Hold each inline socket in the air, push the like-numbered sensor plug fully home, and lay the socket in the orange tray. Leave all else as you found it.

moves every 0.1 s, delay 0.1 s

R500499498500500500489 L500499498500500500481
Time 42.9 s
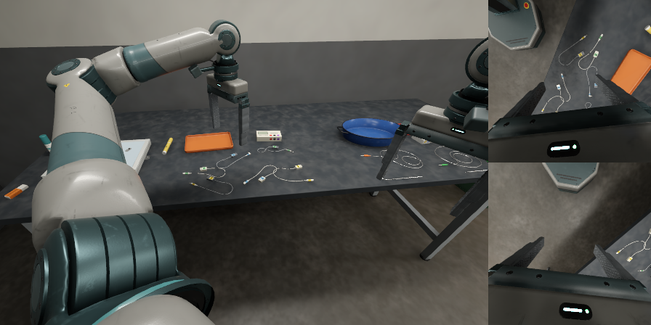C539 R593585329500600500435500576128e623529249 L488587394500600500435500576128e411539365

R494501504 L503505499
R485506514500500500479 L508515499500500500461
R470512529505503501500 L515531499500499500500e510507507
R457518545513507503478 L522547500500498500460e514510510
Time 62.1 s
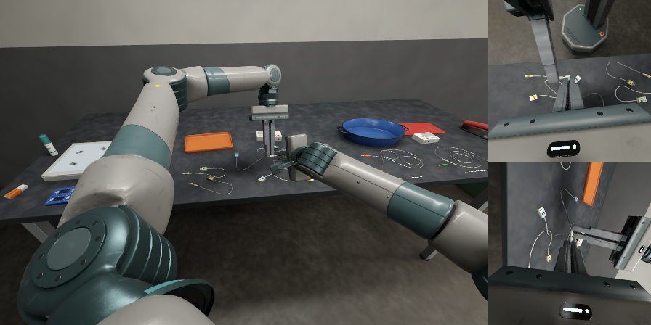C539 R532610400484553583487415551007e595573276 L523613400504590456402496482005e450546380

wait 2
L510499500501500497500e508499501
L519499502501500495500e513498501
L521499502
hold
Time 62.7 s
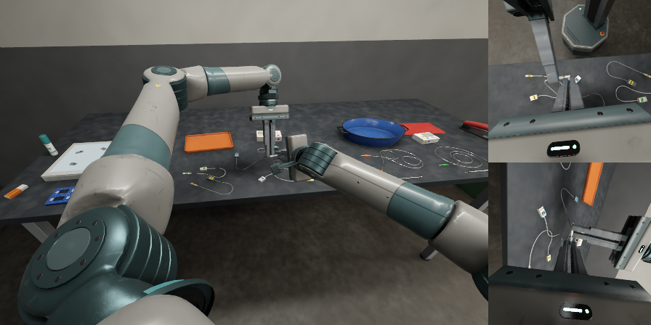C539 R534610400486553583487415552007e596573276 L525613401505590456402497482005e452545380

L511498500501499497500
L506498499
L500497498500498499500
L495497497500498501500
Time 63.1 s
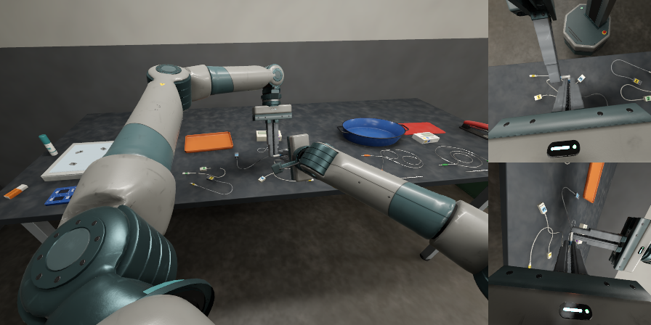C539 R534610400487553584486416552007e596573276 L526613401506590457401499483005e453545380

L491497496500497503500
L488497496500498504500
L490498496
hold
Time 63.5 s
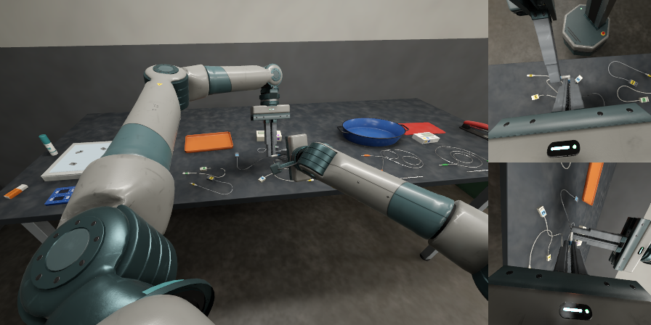C539 R532610400484553583487415551007e595573276 L524612400505590457402496481005e451545380

hold
hold
hold
R503499499500501499517
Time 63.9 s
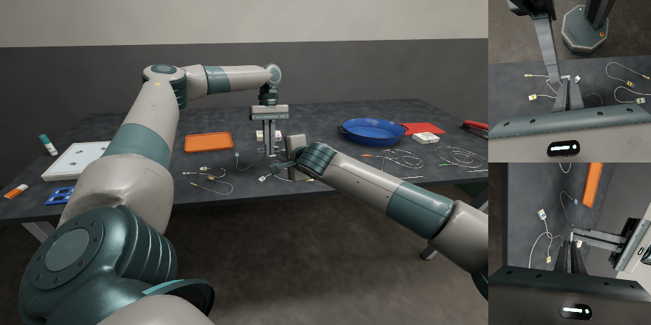C539 R531610400483553583487415551007e595573276 L523612400504590456402495480005e450545380

hold
hold
hold
R500496495
R501492489
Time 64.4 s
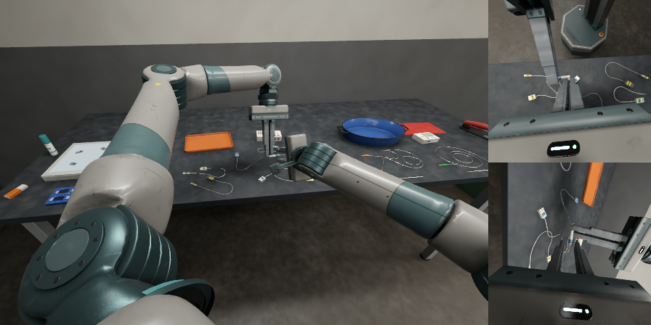C539 R532610400484553583486415552024e595573276 L522612400504590456402494481005e451545380

R502490485 L496498503
R503490485 L489499512
R504492487 L475501524501497501500
R506492489500501501500 L458504534504492504500
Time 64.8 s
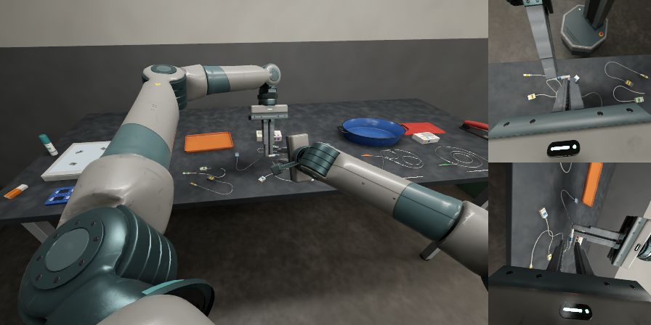C539 R532608396484553583486415552024e598572275 L521612402504590456402495481005e450545380

R509494491500503501500 L443506541507486507500e476502496
R511495493500505501500 L435507543509480509500e471499495
R512496496500507501500 L432507543511476511500
R513497498500508501500 L432507542513472512500
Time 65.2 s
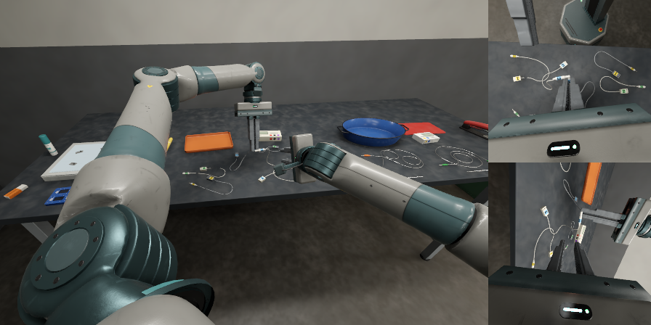C539 R535607394486553584489415552024e601572273 L505614415504593462406490466005e441546378

R514498499500508501500 L432508542514469512500
R514499500500508501500 L432508542515467511500
R514499500500508501500 L432508542515467509500
R514499500501508501500 L432508541515467508500
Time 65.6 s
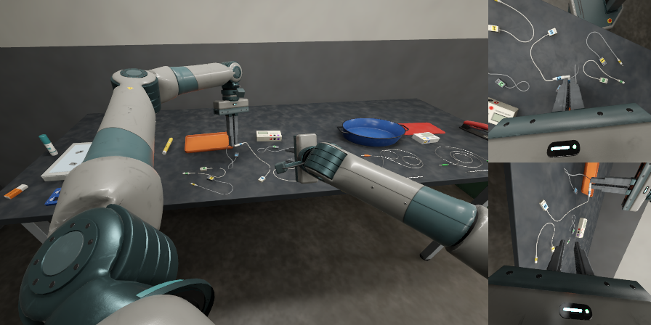C539 R539606394493553584494415553024e601573273 L484617428502597477424486436005e429547375

R513499500501507501500 L432508541515468507500e472506490
R511499500501505500500 L431509542514469506500
R508499499500504500500 L431511541512472504500
L431515541510477503500
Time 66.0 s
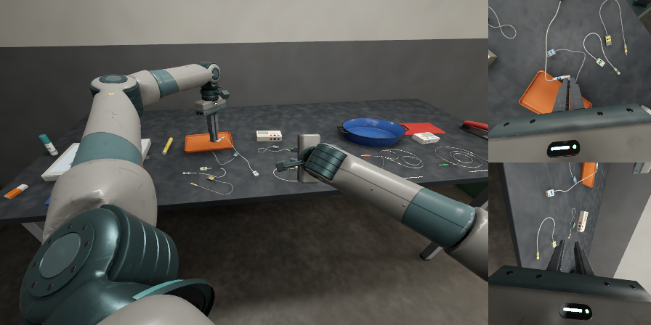C539 R543606395498553585499415553024e601574273 L463620441501600492451493413005e421550372

L440519534508484502500
L457521524
L475518513
L489512505
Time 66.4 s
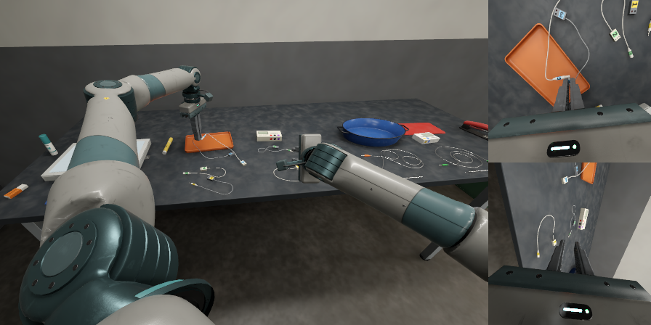C539 R544606395500553585499415553024e601574273 L446627452500600499467499406005e419552371

hold
hold
hold
hold
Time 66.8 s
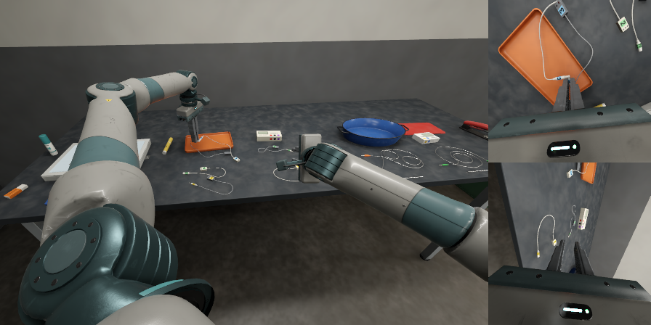C539 R544606395500553585499415553024e601574273 L444629453499600500467500406005e419553371

hold
L500498498
hold
L501497497
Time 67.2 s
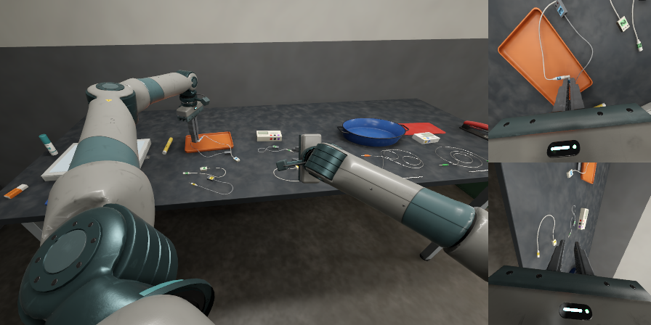C539 R544606395500553585499415553024e601574273 L444629453499600500467500406005e419553371

hold
hold
L500498498
hold
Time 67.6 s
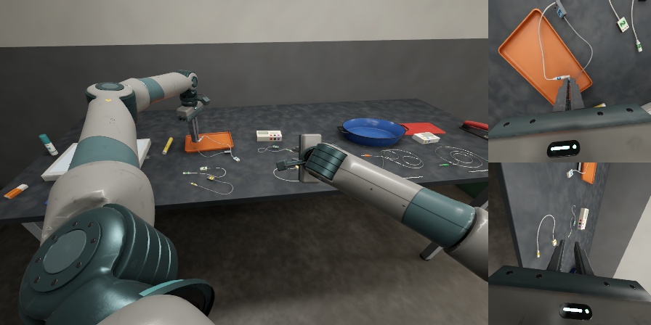C539 R544606395500553585499415553024e601574273 L444629453499600500467500406005e419553371

hold
hold
hold
hold
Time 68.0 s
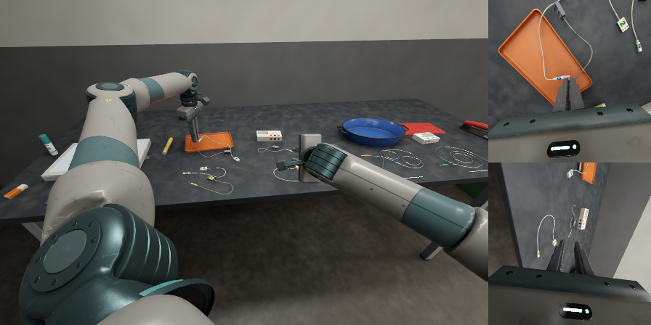C539 R544606395500553585499415553024e601574273 L444629453499600500467500406005e419553371

hold
hold
hold
hold
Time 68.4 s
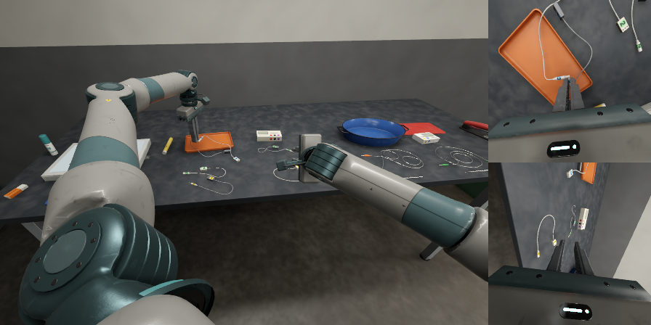C539 R544606395500553585499415553024e601574273 L444629453499600500467500406005e419553371

hold
hold
L500503498
L501508499500499499500
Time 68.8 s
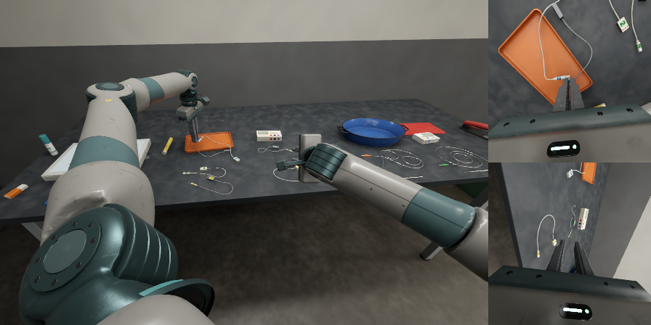C539 R544606395500553585499415553024e601574273 L444629453499600500467500406005e419553371

L501513499
L501515499
L501513498
L501510498501500500512
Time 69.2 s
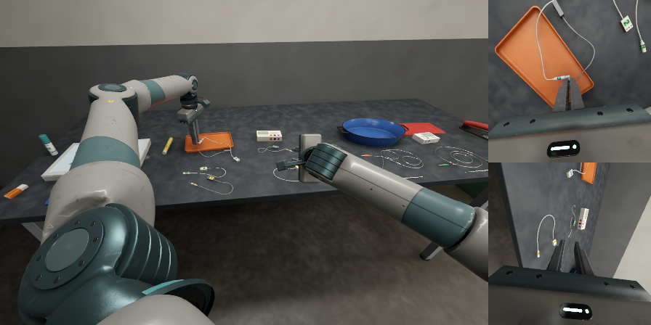C539 R544606395500553585499415553024e601574273 L445633453500600500468500405005e420554371

L500506498
hold
hold
L500497498
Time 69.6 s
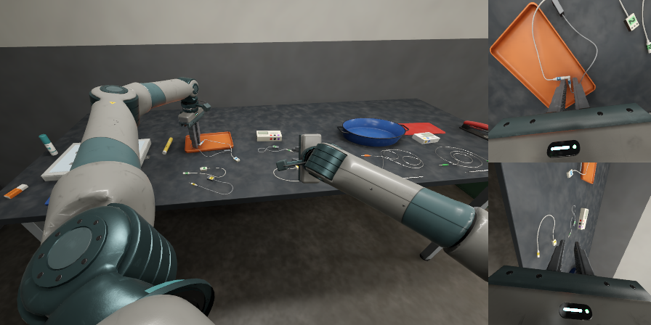C539 R544606395500553585499415553024e601574273 L445635453500600500468500405017e420555371

L500485497
L499472494500498500503e499491500
L496460479500494500500
L492455460500490500500
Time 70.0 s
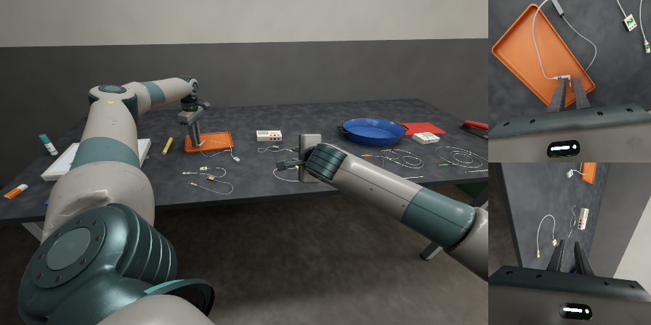C539 R544606395500553585499415553024e601574273 L445631452500600500469500405020e417553370

L488463440500485500500
L485475426500482499504
L483489419499480499500
L483498415499479500500e445542451
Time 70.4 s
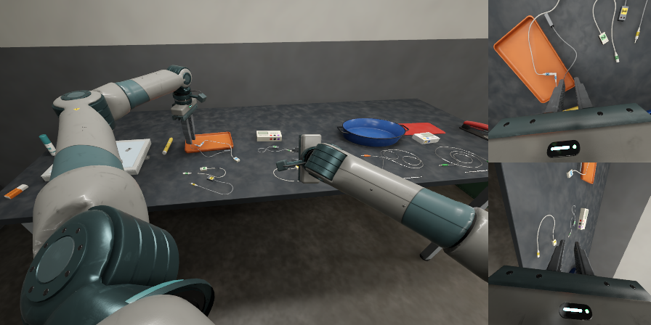C539 R544606395500553585499415553024e601574273 L441621436500600501483501401024e398560358

L483506415499481500500e451541450
L484513418499483500500e458540451
L488519437
L492522458498493500500
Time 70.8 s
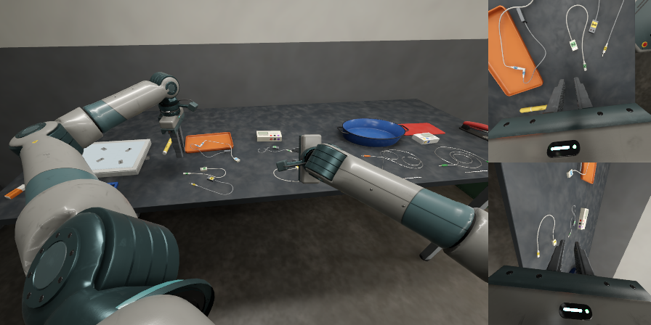C539 R544607395500553585499415553024e601574273 L436623411500600502503502400024e383572342

L496517479
hold
hold
L500500497
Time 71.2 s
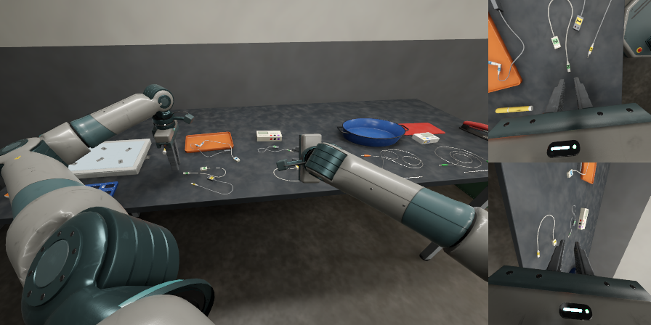C539 R544606395500553585499415553024e601574273 L435628404500600500507500400024e381574339

hold
hold
L505503499
L510508499
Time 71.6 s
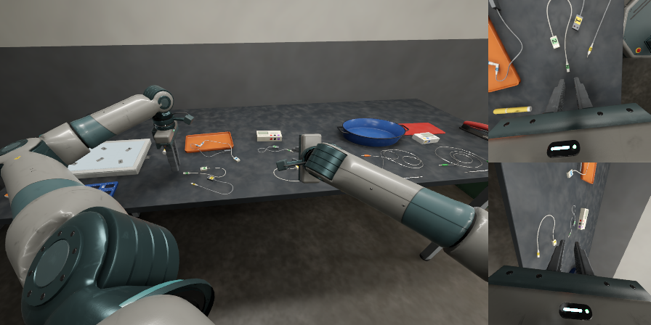C539 R544606395500553585499415553024e601574273 L435628404500600500507500400024e381574339

L513514499
L512518498
L508517498
L504514498
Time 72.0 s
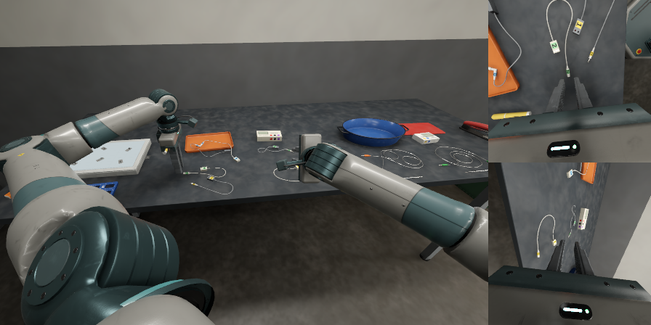C539 R544606395500553585499415553024e601574273 L439633404500600500507500400024e382573341

L501510499
L501506499
L500504499
L500502499e501505500
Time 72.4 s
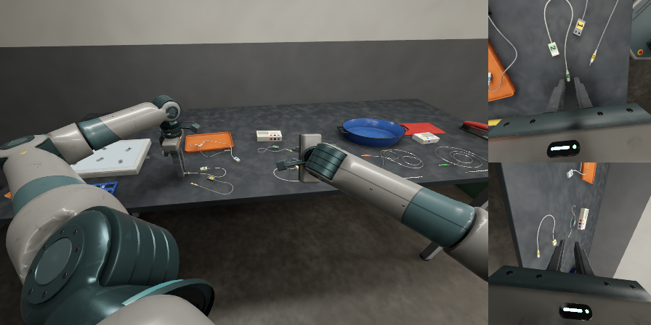C539 R544606395500553585499415553024e601574273 L439636404500600500507500400024e382573341

L500501499e501505500
L500500499500501500476e501502501
hold
hold
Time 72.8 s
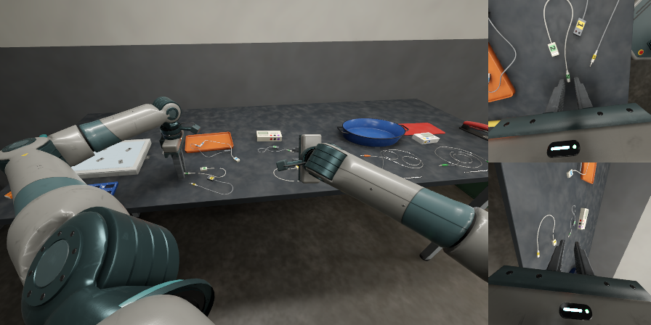C539 R544606395500553585499415553024e601574274 L439637404500600500507500400010e382574341

hold
L500497499
L502487499
L507474499
L526462500499500500500
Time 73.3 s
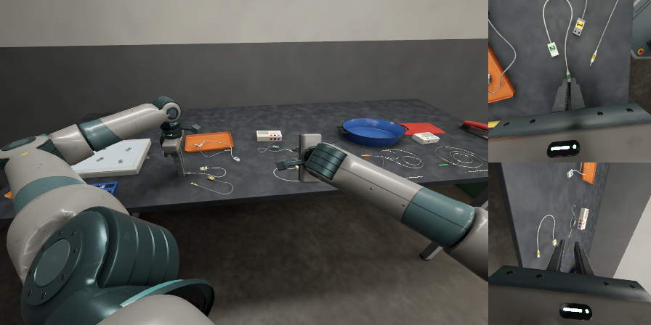C539 R544606395500553585499415553024e601574273 L439636404500600500506500400007e383573341

L547458500497500500500
L567462501494501500500
L579470501491501500500
L584476500488501499500
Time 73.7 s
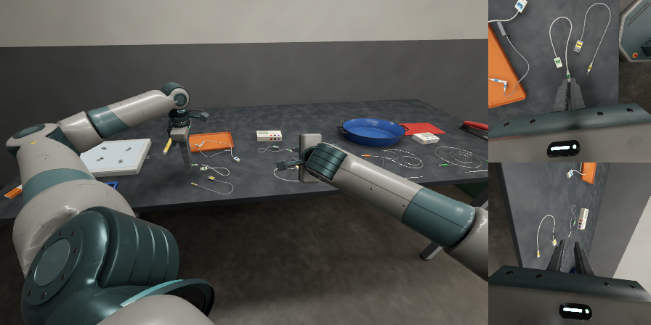C539 R545606395500553585499415553024e601574274 L453624405500600496506496400007e392564353

L586481500487501499500
L587483499486501499500e574455547
L587484499486502499500
L588484499486502499500
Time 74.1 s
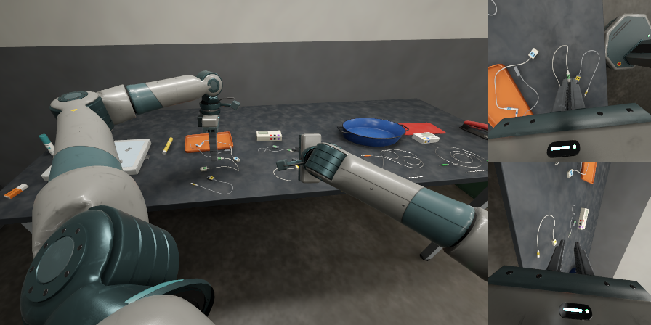C539 R544606395500553585499415553024e601574273 L479619405500598482505482402007e414551368

L587485499486502498500
L588486498486501498500
L588487497487501498500e594485522
L589487495489501499500
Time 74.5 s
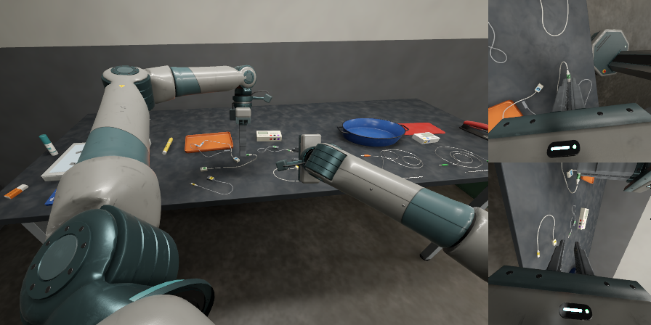C539 R544607395500553585499415553024e600574273 L506614405500594467503467406007e441543378

L586488492491501499500
L572490485493501499500
L554492479
L531495481
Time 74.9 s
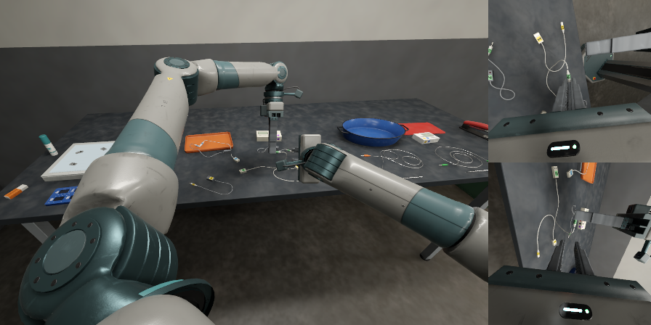C539 R544607395500553585499415553024e600574273 L530611403500590457501457410007e464541380

L515497487
L505498493
hold
hold
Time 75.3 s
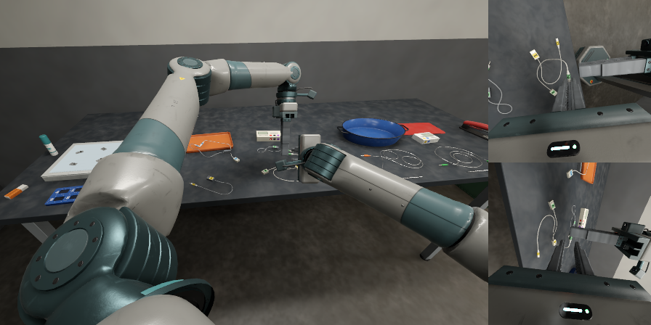C539 R544607395500553585499415553024e600574273 L536611400501590456501456410007e466541380

hold
hold
hold
hold
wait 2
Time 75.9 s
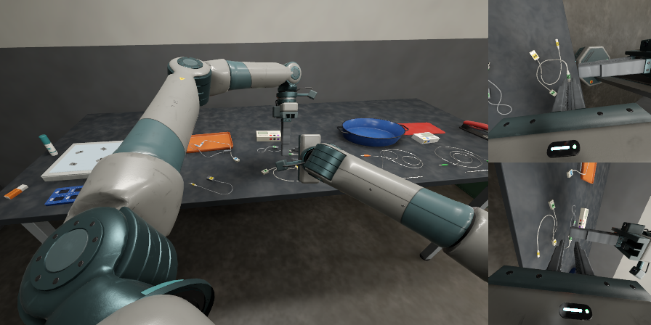C539 R544607395500553585499415553024e600574273 L536611400501590456501456410007e466541380

L499499499
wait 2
R499501503
R498503508500499500500
R497506512
R497508515
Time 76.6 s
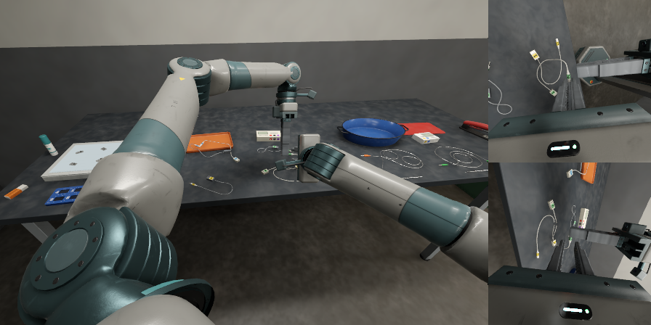C539 R544608397499553585499415553024e599574274 L536611400501590456501456410007e466541380

R498507513501499500500
R499506510
R500503506
hold
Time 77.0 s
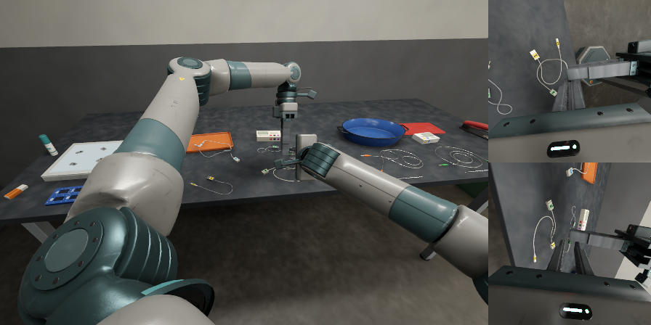C539 R543610401499553585499415553024e596576276 L536611400501590456501456410007e466541380

hold
R500499499500500500476
hold
hold
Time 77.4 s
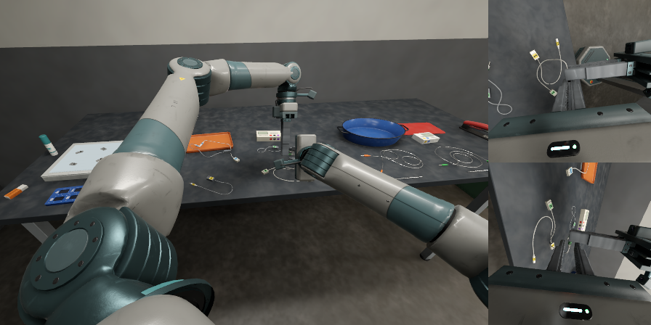C539 R543610401499553585499415553007e596576276 L536611400501590456501456410007e466541380

hold
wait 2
L500499498500500500517
hold
hold
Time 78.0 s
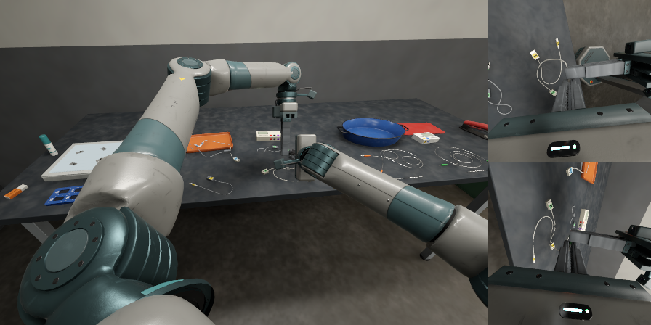C539 R543610401498553585499415553007e596576276 L536611400501590456501456410023e466541380

hold
L498495500
L496489503
L494484510
L493482520e515496499
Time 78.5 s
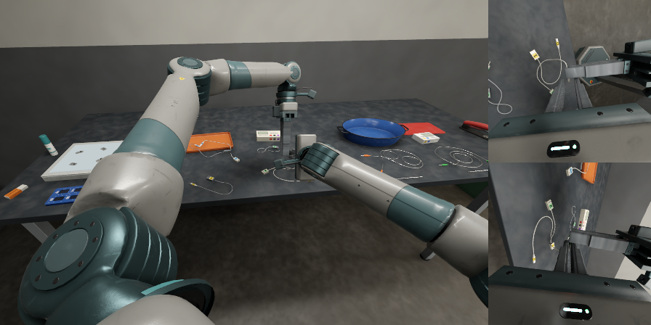C539 R543610401498553585499415553007e596576276 L536609400501590456501456410024e466541380

L497488534503504498500e526498498
L503498551509510495500e538502498
L510509562515518493500e547507496
L514519566520524491500
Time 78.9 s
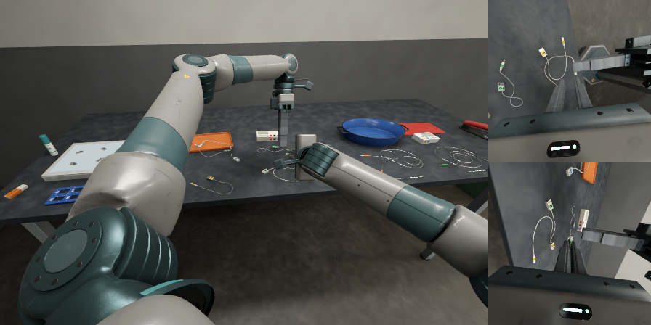C539 R543610401499553585499415553007e596576276 L535606412501591459495460409024e474540380

L517524565524529492500
L519528563526532492500
L520531562526532494500
L521536560525531496500
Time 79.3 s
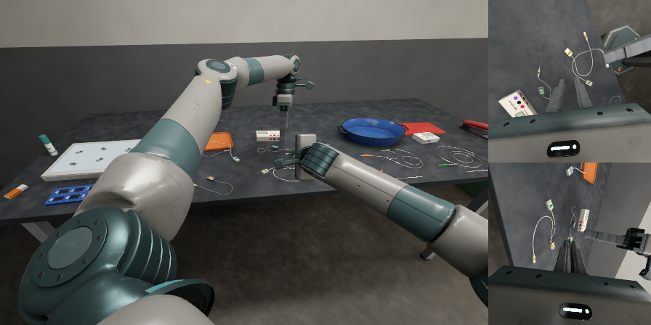C539 R543610401499553585499415553007e595576276 L540614432501598481465483408024e485544379

L519538551521526498500
L513536535515518499500
L507528519
hold
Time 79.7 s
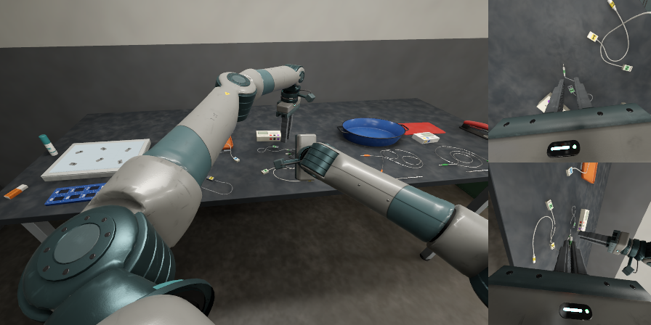C539 R543610401499553585499415553007e595576276 L546625447502600500442501418024e495552377

hold
hold
hold
hold
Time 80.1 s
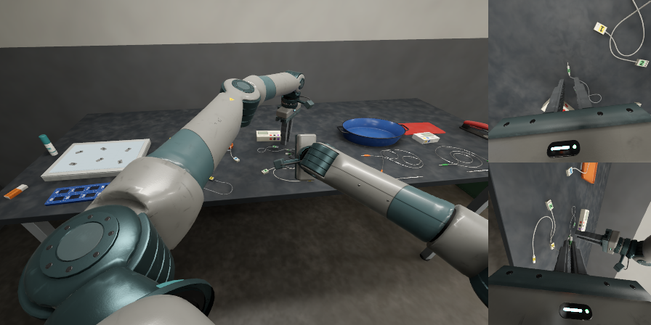C539 R543610401498553585499415553007e595576276 L546628449502600502440503420024e495553377

hold
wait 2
L499498495
hold
hold
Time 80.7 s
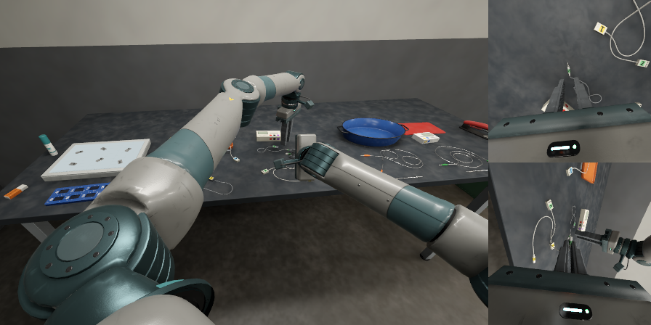C539 R543610401498553585499415553007e595576276 L546628448502600503440503420024e494553377

hold
hold
L503503494
L507508491
L510514489
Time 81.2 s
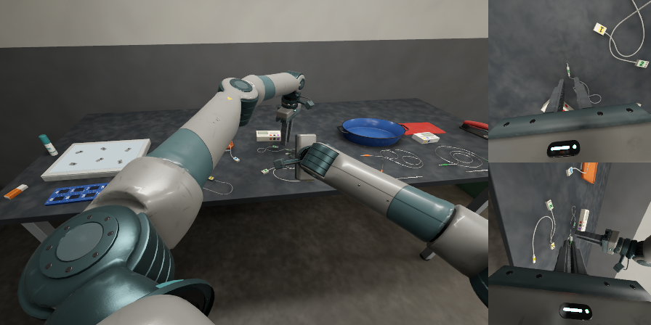C539 R543610401498553585499415553007e595576276 L547629448502600502441503420024e494553377

L510517489501501500500e507509498
L507517491e506509498
L503514494e507509498
L500509496e506508498
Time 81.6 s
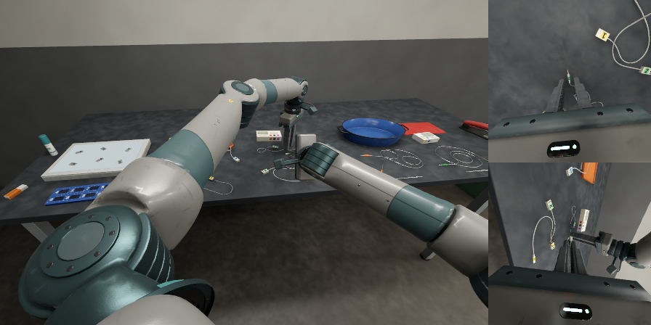C539 R543610401498553585499415553007e595576276 L550634445502600503440504420024e494555377

R499499498 L499506497e507508498
L499504497e508506498
Le507505498
hold
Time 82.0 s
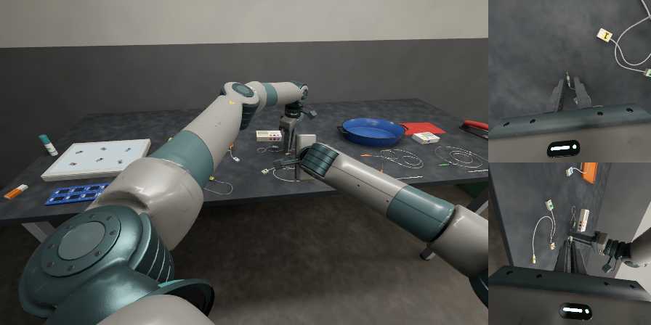C539 R543610401499553585499415553007e595576276 L550637445502600503440504420024e495555377

L500500498500500500476
hold
hold
hold
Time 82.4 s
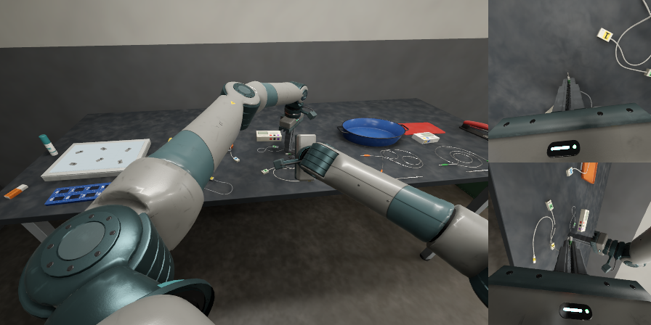C539 R543610401499553585499415553007e595576276 L550637445502600503440504420005e495556377

L499498497
L499487496
L497473493499498500500
L489457480495492500500
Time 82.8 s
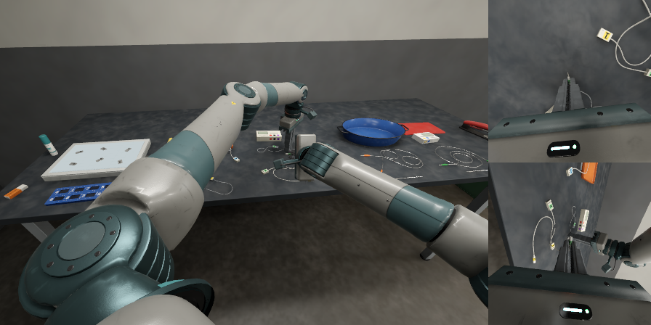C539 R543610401498553585499415553007e595576276 L550636445502600503440503420005e494554377

L479448465489485500500
L469451450483478501500
L462457440479473503500e454477506
L459465435476470506500e455483503
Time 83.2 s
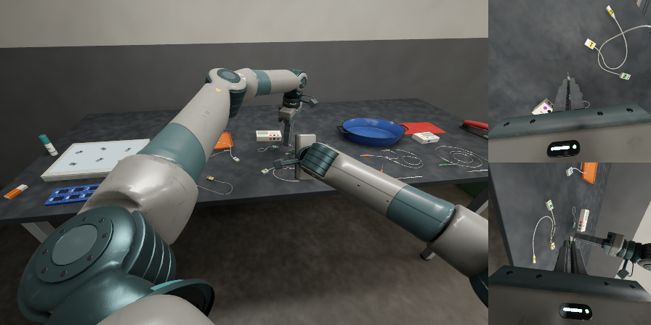C539 R543610401498553585499415553007e595576276 L544622436502600493453495412005e480545380

L459469431475469508500e455487502
L459472428475470509500e452492501
L461474427477473510500e452495500
L471482435482479508500e461498500
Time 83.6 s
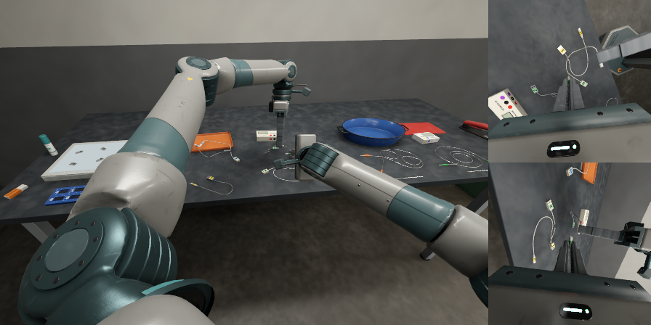C539 R543610401498553585499415553007e596576276 L532613415502595470484470406005e464540380

L484491446487486506500
L494497464
L500500480
L501500491498499501500
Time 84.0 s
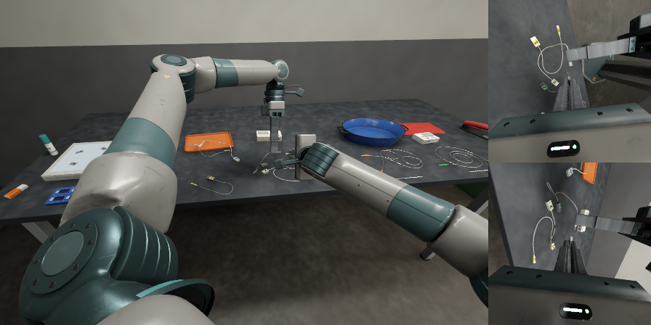C539 R543610401498553585499415553007e596576276 L527610400501591458500458409005e456540380

hold
hold
hold
L500498498
